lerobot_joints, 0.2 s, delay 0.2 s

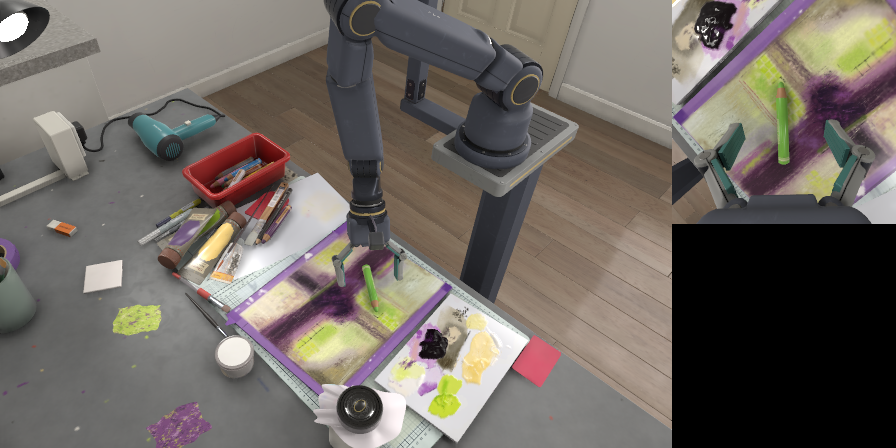R joints 19 55 -9 139 118 36 -20, 373 -37 793, 24 33 -91, 82 -58 0, 96. Camera 853 375 1571, -49 -51 -71, -73 69 0
{"j1.pos": 19.0, "j2.pos": 54.6, "j3.pos": -9.2, "j4.pos": 139.0, "j5.pos": 117.6, "j6.pos": 35.7, "j7.pos": -20.2, "grip.pos": 100}

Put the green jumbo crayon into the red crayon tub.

{"j1.pos": 18.8, "j2.pos": 54.9, "j3.pos": -9.2, "j4.pos": 138.7, "j5.pos": 118.1, "j6.pos": 35.8, "j7.pos": -20.4, "grip.pos": 100}
